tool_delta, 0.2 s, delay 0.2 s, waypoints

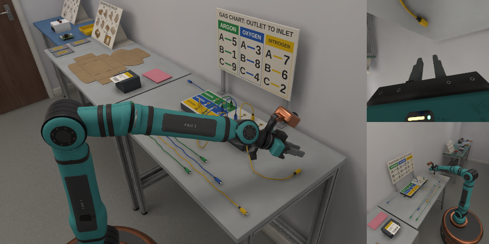R 341 732 819, 88 48 5, -11 11 99, 26. Base. Camera 1717, -5 57 82, 100 8 0

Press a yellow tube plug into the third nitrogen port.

R527498517468520485500 B500500500
